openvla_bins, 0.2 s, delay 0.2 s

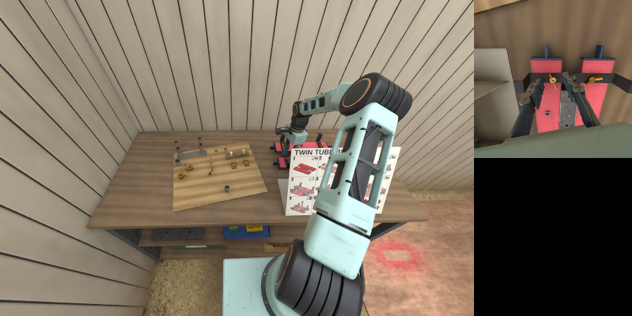R 270 -13 905, 1 66 75, -28 -72 64, 46. Base. Head -2 48. Camera 727, 0 -66 -75

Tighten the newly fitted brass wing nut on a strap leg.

127 128 128 128 127 127 12 128 128 128 128 128
